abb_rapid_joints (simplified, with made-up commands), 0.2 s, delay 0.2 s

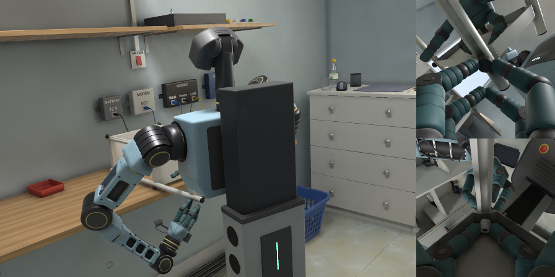R joints 111 24 -128 112 -21 45 -75, 282 30 841, -52 51 -68, 18 -71 -68, 112, tips 19 -92 115, 19 92 115, -19 11 132, -19 -13 133. L joints 35 40 -115 87 35 92 138, 239 53 796, 15 -71 69, -67 44 60, 12, tips 19 13 131, 19 -14 131, -19 -6 127, -19 6 127. Torso joints 593. Base. Camera -944 601 1346, 86 -46 -23, -48 -87 -8
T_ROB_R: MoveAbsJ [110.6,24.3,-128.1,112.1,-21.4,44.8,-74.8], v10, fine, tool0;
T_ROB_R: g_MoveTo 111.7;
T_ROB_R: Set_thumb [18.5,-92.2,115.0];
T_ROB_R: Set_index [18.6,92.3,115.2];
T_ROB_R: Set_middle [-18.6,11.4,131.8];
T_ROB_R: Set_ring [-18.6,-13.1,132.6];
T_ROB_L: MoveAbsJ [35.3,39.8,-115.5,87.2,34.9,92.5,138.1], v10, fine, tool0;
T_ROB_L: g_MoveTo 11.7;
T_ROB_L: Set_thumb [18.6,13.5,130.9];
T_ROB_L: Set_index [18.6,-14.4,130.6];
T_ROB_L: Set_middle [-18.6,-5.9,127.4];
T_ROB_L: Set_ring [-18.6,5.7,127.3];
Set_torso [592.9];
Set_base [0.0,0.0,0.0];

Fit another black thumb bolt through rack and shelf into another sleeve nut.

T_ROB_R: MoveAbsJ [109.9,23.6,-128.1,111.8,-21.5,44.0,-74.7], v20, fine, tool0;
T_ROB_R: Set_thumb [18.5,-91.7,114.9];
T_ROB_R: Set_index [18.6,91.6,115.8];
T_ROB_R: Set_middle [-18.6,-0.3,127.5];
T_ROB_R: Set_ring [-18.6,-1.3,127.9];
T_ROB_L: MoveAbsJ [35.0,40.0,-115.1,87.4,34.7,92.1,136.2], v10, fine, tool0;
T_ROB_L: g_MoveTo 0.5;
T_ROB_L: Set_thumb [18.6,1.1,125.5];
T_ROB_L: Set_index [18.6,4.9,122.2];
T_ROB_L: Set_middle [-18.6,3.1,123.1];
T_ROB_L: Set_ring [-18.6,-3.2,123.0];
